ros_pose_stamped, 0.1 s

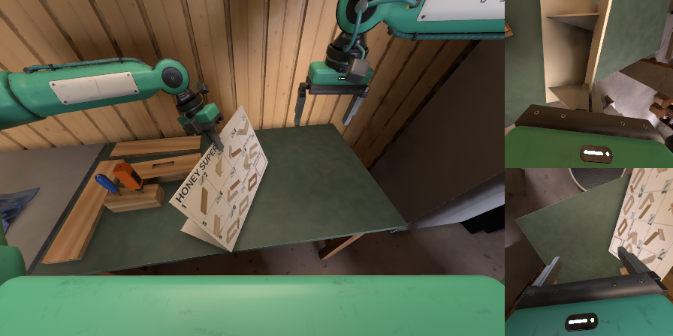R 495 -173 1214, 0 0 -100, 0 100 0, 110. L 512 102 1106, -12 -38 -92, -32 -86 40, 3. Base. Head 0 50. Camera 133 0 1460, 64 0 -77, 0 -100 0
right_pose: {position: {x: 0.4948, y: -0.1728, z: 1.2141}, orientation: {x: 0.000, y: -1.000, z: 0.000, w: 0.001}}
right_gripper: {position: 0.1100}
left_pose: {position: {x: 0.5124, y: 0.1024, z: 1.1063}, orientation: {x: 0.964, y: -0.173, z: -0.028, w: 0.201}}
left_gripper: {position: 0.0026}
base: {forward: 0.0000, left: 0.0000, turn_left: 0.000}
head: {pan: -0.001, tilt: 0.873}

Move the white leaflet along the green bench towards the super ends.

right_pose: {position: {x: 0.4946, y: -0.1728, z: 1.2142}, orientation: {x: 0.000, y: -1.000, z: 0.001, w: 0.000}}
left_pose: {position: {x: 0.5154, y: 0.1158, z: 1.1055}, orientation: {x: 0.971, y: -0.097, z: -0.012, w: 0.217}}
left_gripper: {position: 0.0001}
